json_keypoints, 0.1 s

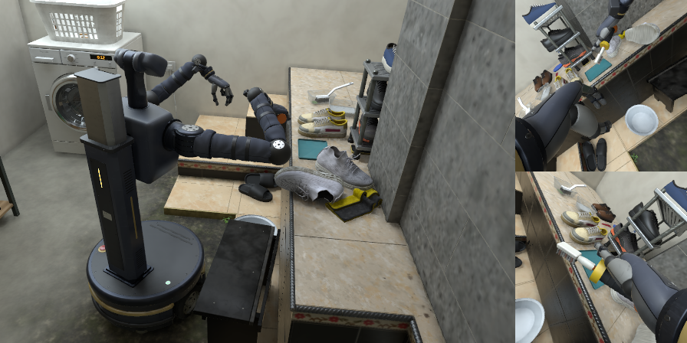R 516 -375 832, 17 -11 -98, 89 -42 20, 0, tips 65 96 79, 22 51 88, 5 48 83, -12 45 78, -29 46 70. L 543 -54 856, -10 -18 -98, -26 95 -14, 34, tips 15 -22 124, 24 -71 126, 7 -71 125, -10 -40 66, -21 -39 60. Base. Camera -935 -1026 1564, 76 39 -53, 48 -87 6
{"right": {"points": [495.8, -361.5, 949.0, 507.5, -370.5, 829.5, 525.2, -378.9, 833.6], "thumb": [65.2, 96.2, 79.4], "index": [21.9, 51.3, 88.3], "middle": [5.1, 47.5, 83.3], "ring": [-11.6, 44.8, 77.8], "little": [-29.2, 46.5, 70.0]}, "left": {"points": [554.8, -32.7, 973.1, 535.5, -27.9, 851.7, 549.9, -79.8, 859.5], "thumb": [15.0, -22.0, 124.4], "index": [23.6, -71.2, 125.6], "middle": [6.7, -71.4, 125.5], "ring": [-10.0, -40.3, 66.2], "little": [-21.1, -38.9, 59.8]}, "base": [0.0, 0.0, 0.000]}

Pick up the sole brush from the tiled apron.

{"right": {"points": [496.2, -361.1, 949.4, 507.7, -370.2, 829.9, 525.5, -378.5, 833.9], "thumb": [64.1, 95.4, 80.0], "index": [22.0, 49.8, 84.8], "middle": [5.1, 46.7, 78.4], "ring": [-11.7, 45.0, 74.3], "little": [-29.3, 46.5, 68.7]}, "left": {"points": [555.1, -32.6, 972.9, 535.8, -27.8, 851.5, 550.1, -79.6, 859.3], "thumb": [15.1, -22.7, 124.5], "index": [23.5, -70.7, 125.7], "ring": [-10.0, -40.4, 65.7], "little": [-20.9, -39.3, 59.6]}, "base": [5.8, 0.0, 0.013]}
